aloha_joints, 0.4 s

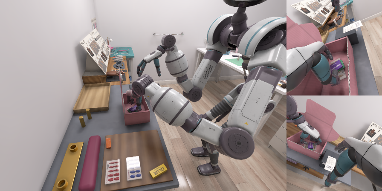R joints 49 -16 -6 134 -9 -115 -5, 612 -63 982, 5 11 -99, 99 10 6, 119, tips 21 -14 152, 30 130 154, 6 130 155. L joints 64 37 -34 105 62 -74 -15, 724 129 842, 2 -3 -100, -58 82 -3, 27, tips 24 -25 134, 25 -90 135, 9 -54 83. Torso joints 426. Base. Camera 696 833 1375, -4 -84 -54, -100 4 0
[1.109, 0.647, -0.598, 1.827, 1.079, -1.283, -0.269, 0.23, 0.024, -0.025, 0.134, 0.025, -0.090, 0.135, 0.009, -0.054, 0.083, 0.851, -0.281, -0.099, 2.343, -0.160, -2.011, -0.082, 1.00, 0.021, -0.014, 0.152, 0.030, 0.130, 0.154, 0.006, 0.130, 0.155, 0.426, 0.000, 0.000, 0.000]

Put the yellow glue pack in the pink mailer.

[1.145, 0.660, -0.582, 1.885, 1.103, -1.344, -0.215, 0.23, 0.024, -0.025, 0.133, 0.024, -0.091, 0.135, 0.009, -0.054, 0.092, 0.852, -0.281, -0.099, 2.343, -0.160, -2.010, -0.082, 1.00, 0.021, -0.014, 0.152, 0.030, 0.130, 0.154, 0.006, 0.130, 0.155, 0.426, 0.000, 0.000, 0.000]
